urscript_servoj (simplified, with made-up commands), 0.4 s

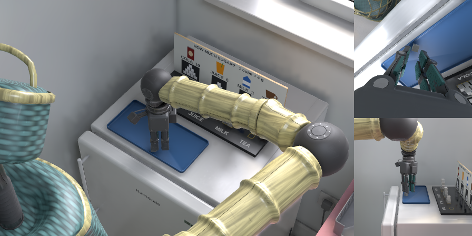R joints 97 19 74 110 92 76 -37, 610 105 899, 0 -1 -100, 80 60 0, 24. Torso joints 654. Base. Camera -217 -559 2236, 53 38 -76, 59 -81 0
servoj([1.6892, 0.3316, 1.2991, 1.9168, 1.5971, 1.3225, -0.6434])
rq_move(201)
set_torso([0.654])
set_base([0.000, 0.000, 0.0000])

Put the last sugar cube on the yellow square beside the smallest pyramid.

servoj([1.6751, 0.3284, 1.2844, 1.9125, 1.5795, 1.3080, -0.6409])
set_base([0.000, 0.000, 0.0001])
